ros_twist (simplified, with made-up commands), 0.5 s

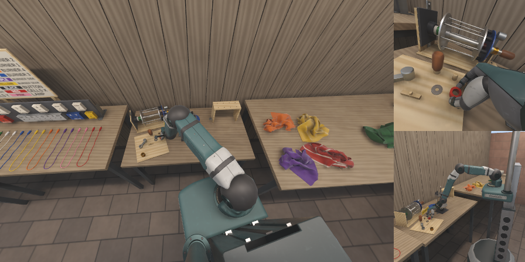R 647 278 23, 4 40 -91, 99 -10 0, 15, tips 15 26 124, 15 67 125, 6 44 74. Camera 10 154 926, 56 -15 -82, -26 -96 0

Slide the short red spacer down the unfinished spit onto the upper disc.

twist: {linear: {x: 0.000, y: 0.000, z: 0.000}, angular: {x: 0.00, y: 0.00, z: 0.00}}
gripper: {position: 0.000}
thumb: {thumb_x: 0.000, thumb_y: 0.002, thumb_z: 0.000}
index: {index_x: 0.000, index_y: -0.003, index_z: 0.000}
middle: {middle_x: 0.000, middle_y: 0.000, middle_z: -0.010}
